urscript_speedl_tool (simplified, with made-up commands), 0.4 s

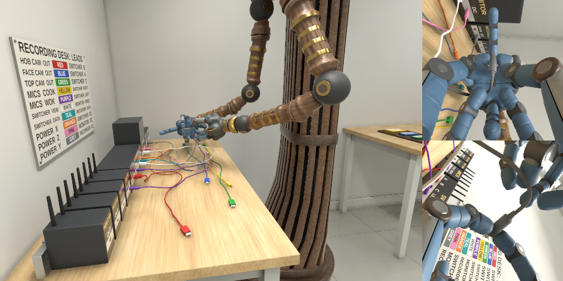R -154 271 1291, -7 -7 -99, -13 -99 8, 7, tips 0 -13 162, 116 0 177, 0 14 162, -116 0 176. L -89 260 1264, -82 16 54, -49 -69 -53, 31, tips 0 25 179, 26 0 179, 0 -25 179, -25 0 179. Base. Camera 436, -1 25 97, 100 3 0

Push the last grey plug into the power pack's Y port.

right: speedl(in_tool([0.000, 0.000, 0.002, 0.00, 0.00, 0.00]), a=5)
right: rq_move(255)
right: set_thumb([0.000, 0.000, 0.000])
right: set_index([0.000, 0.000, 0.000])
right: set_middle([0.000, 0.000, 0.000])
right: set_ring([0.000, 0.000, 0.000])
left: speedl(in_tool([0.001, 0.001, -0.001, 0.00, 0.00, 0.00]), a=5)
left: rq_move(214)
left: set_thumb([0.000, 0.000, 0.000])
left: set_index([0.000, 0.000, 0.000])
left: set_middle([0.000, 0.000, 0.000])
left: set_ring([0.000, 0.000, 0.000])
set_base([0.054, -0.271, -0.014])
